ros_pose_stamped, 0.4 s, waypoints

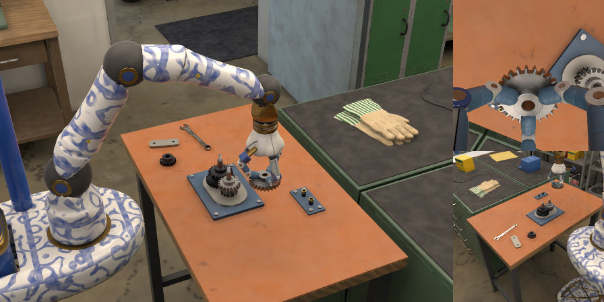R 522 -120 139, 1 -1 -100, -4 100 -1, 25, tips 0 -22 132, 19 10 132, -17 10 132. Base. Camera -28 -1233 1078, 31 76 -57, 92 -39 -2
pose: {position: {x: 0.5224, y: -0.1197, z: 0.1390}, orientation: {x: -0.019, y: 1.000, z: -0.004, w: 0.005}}
gripper: {position: 0.0254}
thumb: {thumb_x: 0.0000, thumb_y: -0.0217, thumb_z: 0.1319}
index: {index_x: 0.0186, index_y: 0.0099, index_z: 0.1321}
middle: {middle_x: -0.0168, middle_y: 0.0096, middle_z: 0.1317}
base: {forward: 0.0000, left: 0.0000, turn_left: 0.000}

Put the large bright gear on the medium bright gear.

pose: {position: {x: 0.4732, y: -0.0015, z: 0.1407}, orientation: {x: -0.007, y: 1.000, z: -0.002, w: 0.004}}
gripper: {position: 0.0108}
thumb: {thumb_x: 0.0000, thumb_y: -0.0116, thumb_z: 0.1259}
index: {index_x: 0.0032, index_y: 0.0015, index_z: 0.1212}
middle: {middle_x: -0.0024, middle_y: 0.0016, middle_z: 0.1218}
